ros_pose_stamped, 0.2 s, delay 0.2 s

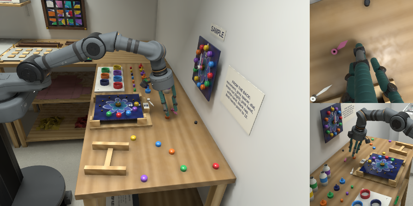R 797 -69 37, 30 -3 -95, 40 -91 15, 42. Camera 551 -884 591, 18 83 -52, 98 -17 6
pose: {position: {x: 0.7971, y: -0.0690, z: 0.0369}, orientation: {x: 0.965, y: 0.213, z: 0.144, w: 0.045}}
gripper: {position: 0.0419}

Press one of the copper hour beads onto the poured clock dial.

pose: {position: {x: 0.7980, y: -0.0687, z: 0.0334}, orientation: {x: 0.965, y: 0.213, z: 0.145, w: 0.045}}
